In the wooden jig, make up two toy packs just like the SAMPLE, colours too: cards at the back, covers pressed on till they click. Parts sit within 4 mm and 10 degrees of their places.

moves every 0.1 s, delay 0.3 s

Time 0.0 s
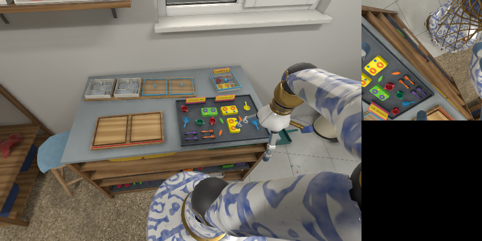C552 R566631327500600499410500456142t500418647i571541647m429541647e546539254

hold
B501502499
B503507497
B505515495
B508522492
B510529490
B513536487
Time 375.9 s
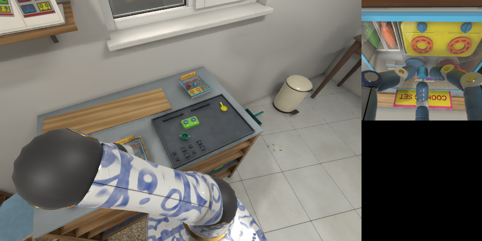C552 R436681333486590541402482506020t500481645i516512645m487509644e460554269

Ri504500501
Rt500496502i505500502
hold
R501494501t500489502i511503502m493503501
R501481501t500480502i518506502m488506501
R505469503498500499500t500482500i517509500m485509501
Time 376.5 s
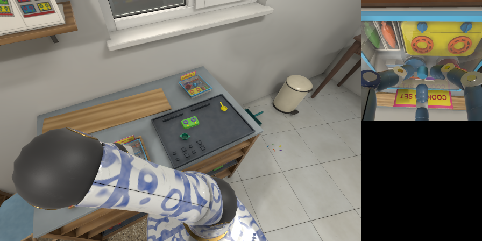C552 R436681333486590541402482506025t500479645i517512646m483511646e460554269

R512459507495500498500t500491499i509506499m489507500
R523456514493500498500t500498499i502503499m493504500
R537463521491500497500
R547473525489500495500t500501500
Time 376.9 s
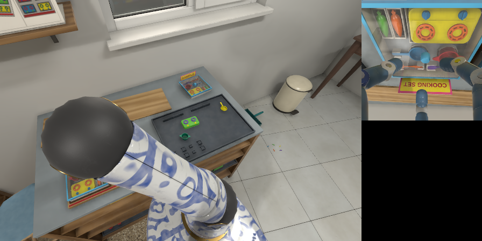C552 R438672333487591539402483507060t500460647i534519647m470518647e470546275

R552479527487500495500
R553481528486500495500
R554481528486500496500
R552482527487499496500
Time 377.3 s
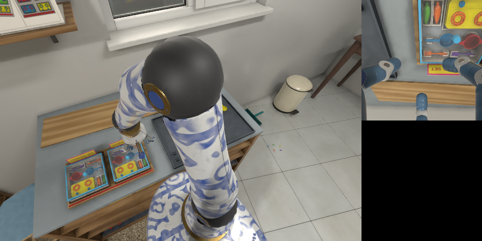C552 R454658342492596526401489509064t500460647i535520647m466520647e497536289

R548483525490500496500
R542486522492500496500
R535489518494500497500
R525492513496500498500
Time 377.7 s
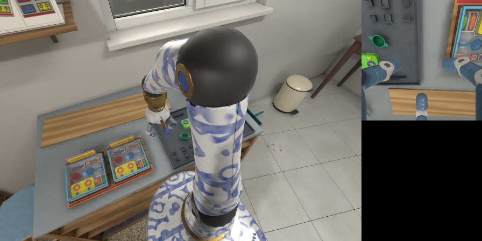C552 R477650353497600508401496509064t500460647i535520647m465520647e507535292

R513496507
hold
hold
hold
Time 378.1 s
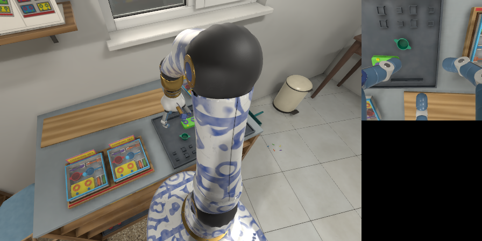C552 R489645359500600500400500510064t500460647i535520647m465520647e509535295

hold
hold
hold
hold
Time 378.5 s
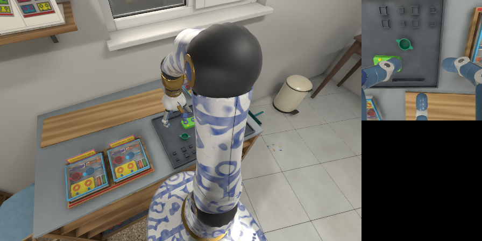C552 R490645359500600500400500510064t500460647i535520647m465520647e510535296

hold
hold
hold
hold
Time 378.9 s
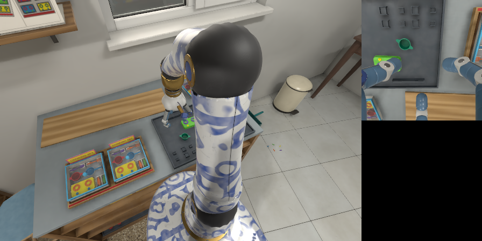C552 R490645359500600500400500510064t500460647i535520647m465520647e510535296

hold
hold
hold
hold
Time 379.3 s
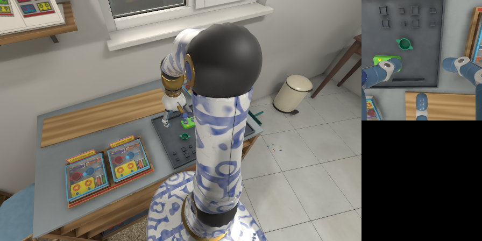C552 R490645359500600500400500510064t500460647i535520647m465520647e510535296

done
